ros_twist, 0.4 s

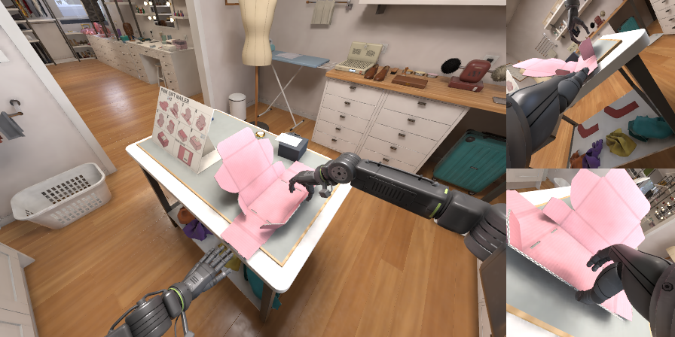R 555 -168 893, -1 0 -100, 68 74 0, 48, tips 13 9 105, 20 70 106, 5 70 105, -8 34 56, -18 33 50. L 315 114 788, 27 -20 -94, -77 54 -34, 23, tips 47 -87 62, 22 -121 81, 4 -125 91, -15 -121 82, -34 -104 70. Base. Head 0 43. Camera 136 0 1402, 74 0 -68, 0 -100 0

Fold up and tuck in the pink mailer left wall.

right_twist: {linear: {x: 0.000, y: 0.000, z: 0.000}, angular: {x: 0.00, y: 0.00, z: 0.00}}
right_gripper: {position: 0.071}
right_thumb: {thumb_x: 0.000, thumb_y: -0.034, thumb_z: 0.000}
right_index: {index_x: -0.004, index_y: 0.032, index_z: 0.000}
right_middle: {middle_x: -0.003, middle_y: 0.029, middle_z: 0.001}
right_ring: {ring_x: -0.002, ring_y: 0.017, ring_z: 0.071}
right_little: {little_x: 0.002, little_y: 0.002, little_z: 0.047}
left_twist: {linear: {x: 0.000, y: 0.000, z: 0.000}, angular: {x: 0.00, y: 0.00, z: 0.00}}
left_gripper: {position: 0.024}
left_thumb: {thumb_x: 0.000, thumb_y: 0.000, thumb_z: 0.000}
left_index: {index_x: 0.000, index_y: 0.000, index_z: 0.000}
left_middle: {middle_x: 0.000, middle_y: 0.000, middle_z: 0.000}
left_ring: {ring_x: 0.000, ring_y: 0.000, ring_z: 0.000}
left_little: {little_x: 0.000, little_y: 0.000, little_z: 0.000}
cmd_vel: {linear: {x: 0.000, y: 0.000}, angular: {z: 0.000}}
head: {pan: 0.00, tilt: 0.00}
